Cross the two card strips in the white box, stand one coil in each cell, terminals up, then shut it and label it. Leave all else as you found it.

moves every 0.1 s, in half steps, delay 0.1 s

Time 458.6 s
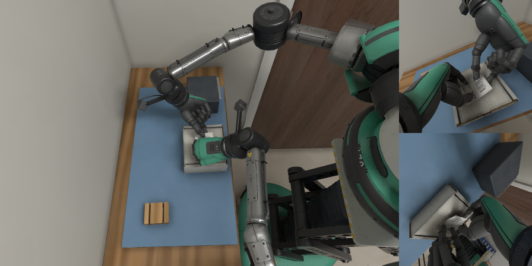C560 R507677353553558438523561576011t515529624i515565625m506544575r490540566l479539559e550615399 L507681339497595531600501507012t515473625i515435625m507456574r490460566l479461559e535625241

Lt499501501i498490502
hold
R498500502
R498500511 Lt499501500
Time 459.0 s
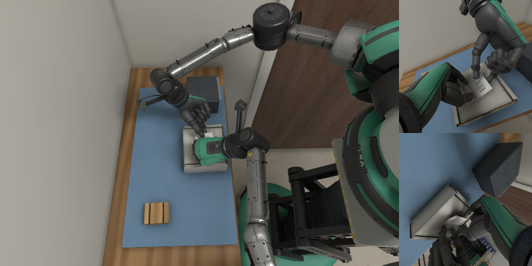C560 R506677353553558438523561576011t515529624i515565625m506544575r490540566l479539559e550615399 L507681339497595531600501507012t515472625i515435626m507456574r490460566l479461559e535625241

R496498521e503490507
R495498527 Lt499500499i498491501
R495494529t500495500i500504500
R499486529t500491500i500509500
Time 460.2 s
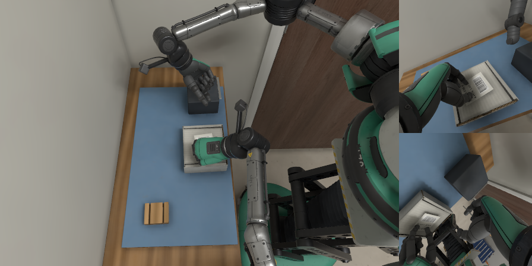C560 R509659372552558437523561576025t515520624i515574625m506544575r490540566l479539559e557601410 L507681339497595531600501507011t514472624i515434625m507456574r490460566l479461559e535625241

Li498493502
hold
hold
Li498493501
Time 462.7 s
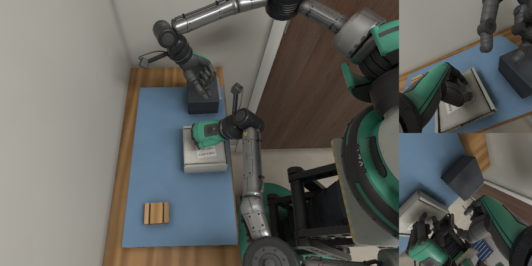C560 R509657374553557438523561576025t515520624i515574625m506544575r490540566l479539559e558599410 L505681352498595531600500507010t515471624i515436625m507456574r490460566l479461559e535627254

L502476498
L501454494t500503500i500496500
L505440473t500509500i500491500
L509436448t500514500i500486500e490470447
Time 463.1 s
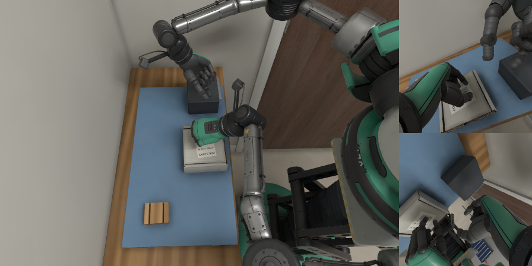C560 R509657374553557437523561576025t515520624i515574625m506544575r490540566l479539559e558599410 L505675352497595531600500507012t515472624i515434625m507456574r490460566l479461559e535625253

L512432424t500512500i500488500e493466428
L512432414e499468417
L515436416e505470418
L514442422
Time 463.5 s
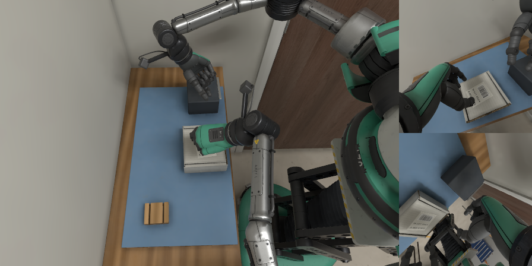C560 R509657374553557437523561576025t515520624i515574625m506544575r490540566l479539559e558599410 L508661336497595531600501507031t515485624i515421625m506456574r490460566l479461559e533619240

L511454439
L506468458
L504484479
hold
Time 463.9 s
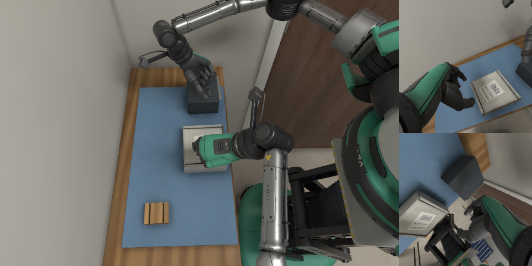C560 R509657374553557437523561576025t515520624i515574625m506544575r490540566l479539559e558599410 L510653326497595531600500507032t515485624i515421625m506456574r490460566l479461559e535615227

hold
hold
L496518511t500493500i500505500
L494538521t500488500i500511500
L493552530t500487500i500512500
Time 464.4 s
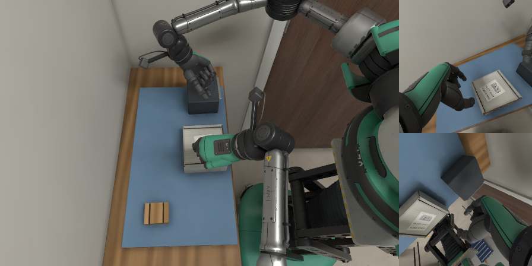C560 R509657374553557438523561576025t515520624i515574625m506544575r490540566l479539559e558599410 L510654326498595531600500507031t515485624i515421625m506456574r490460566l479461559e535615227

L492556532t500493500e496520531
L492558532t500496499i500504499m500500499r500500499e498522533
L492556532t499500500i500501500m499500500r499500500e498522533
L492554532t500500499i500501500
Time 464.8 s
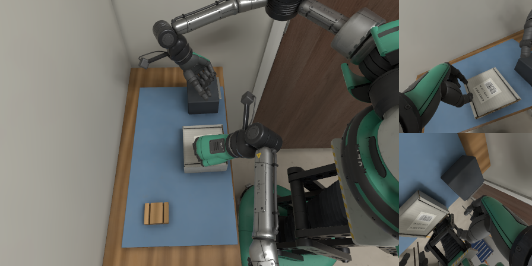C560 R509657374553557438523561576025t515520624i515574625m506544575r490540566l479539559e558599410 L508665332498595530600500507013t515473624i515433625m507456574r490460566l479461559e535620233

L491554530t500496499i500504499m500500499r500499499l500500499
L494546523t500498500i499503500m500500501r500499500l500500501
L497540517500498500500t500498500i500502500m501500500l501500500
L498530513t500502501i500498501m500500501r500500501l500500501
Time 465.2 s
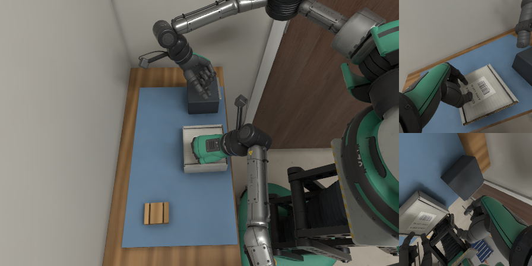C560 R509657374553557438523561576025t515520624i515574625m506544575r490540566l479539559e558599410 L506676338498595530600500507009t515470623i515436624m506457573r490460565l479461559e535625239

L500524510t500499500i500501500
L500518510t501495499i501505499m500500499r500500499l500500499
L500512512t500499500i500501500m500499500r500501500l501500500
L501508518t500496499i500504499m500500499r500500499l501500499e500498520
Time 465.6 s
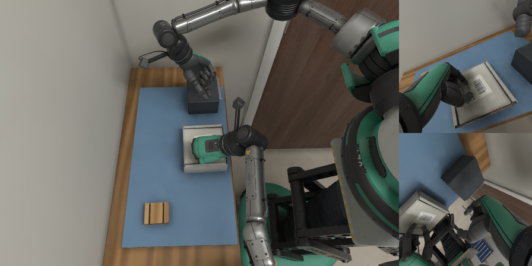C560 R509657374553557438523561576025t515520624i515574625m506544575r490540566l479539559e558599410 L506681340497595531600500508008t515470624i515437625m506457574r490460566l478461560e536628242

L501508526t499503501i499497501m500500501r500500501l500500501
L500508531i499496501
L500508531t501505502i499495502
L500508531t502506502i499495502
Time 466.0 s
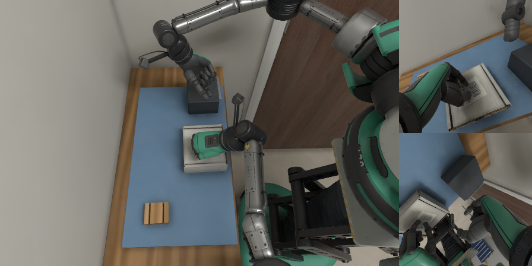C560 R509657374553558438523561576025t515520624i515574625m506544575r490540566l479539559e558598410 L505682345497595531600501508004t514467623i516439624m507457574r490460566l479461560e535627247

L500508531i499495501
L500510531t501504501i499495501
L499510529
L499510518t501502500
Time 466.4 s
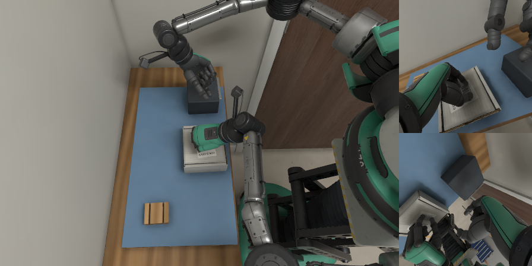C560 R509657374553558438523561576025t515520624i515574625m506544575r490540566l479539559e558599410 L505681350497595531600501508010t515472625i515437625m507457574r490460566l478461560e536628252

Lt501501500
hold
Lt500499500
L500506502i499496501
L500486500t500498499e495490497
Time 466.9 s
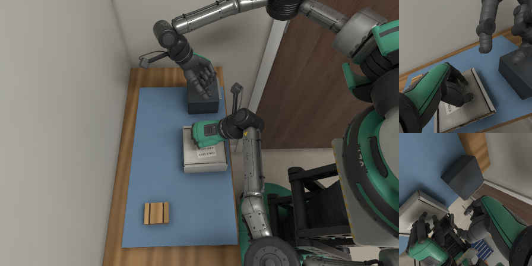C560 R509657374553558438523561576025t515520624i515574625m506544575r490540566l479539559e558599410 L505681353497595531600501508012t516473625i515436625m507456575r490460566l478461560e536628255

L501462494t500501499i500494500e490478492
L503440473t499507499i500492499e488470470
L509430448t499513500i500489499
L512428424t500512500i500490500
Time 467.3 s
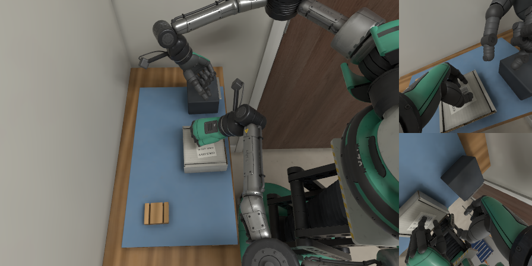C560 R509657374553557437523561576025t515520624i515574625m506544575r490540566l479539559e558599410 L505677352497595530600500508013t516472624i515432626m507456575r490460566l478461560e534625252

L512428414i500494500
L512432414e503466418
L512438422
L509450441
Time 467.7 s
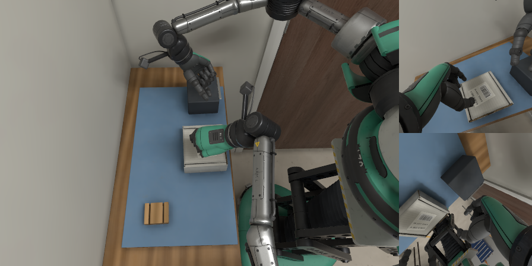C560 R509657374553557437523561576025t515520624i515574625m506544575r490540566l479539559e558599410 L507662337497595531600500508031t515485624i515421625m506456575r490460566l478461560e534619236

L507466460
L504482479
L502494491498500500500
hold
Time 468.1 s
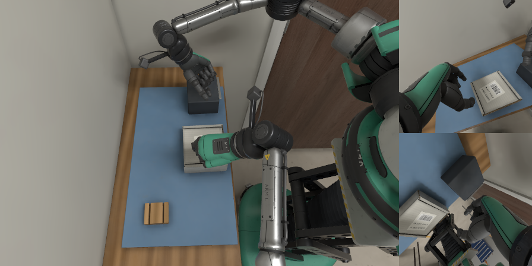C560 R509657374553557437523561576025t515520624i515574625m506544575r490540566l479539559e558599410 L509653326498595531600500508032t515485624i515421625m506456575r490460566l478461560e535616227

hold
hold
hold
hold
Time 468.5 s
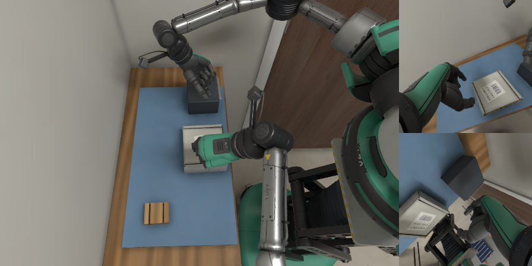C560 R509657374553557438523561576025t515520624i515574625m506544575r490540566l479539559e558599410 L509653325497595530600500508032t515485624i515421625m506456575r490460566l478461560e535615227

hold
hold
hold
hold
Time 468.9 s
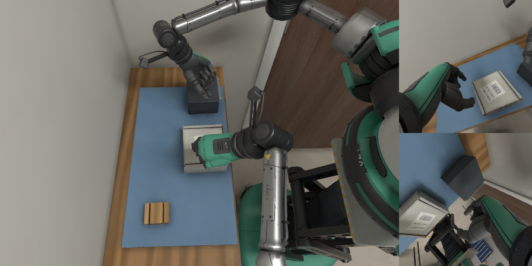C560 R509657374553557438523561576025t515520624i515574625m506544575r490540566l479539559e558599410 L509653325497595530600500508032t515485624i515421625m506456575r490460566l478461560e535615227

hold
hold
hold
hold
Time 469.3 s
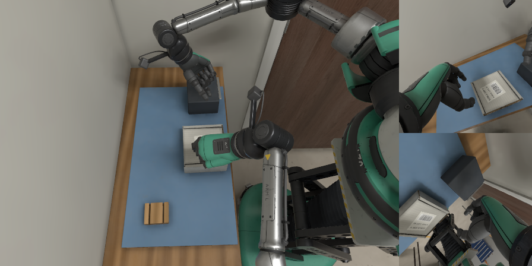C560 R509657374553557438523561576025t515520624i515574625m506544575r490540566l479539559e558599410 L509653325497595530600500508032t515485624i515421625m506456575r490460566l478461560e535615227

done
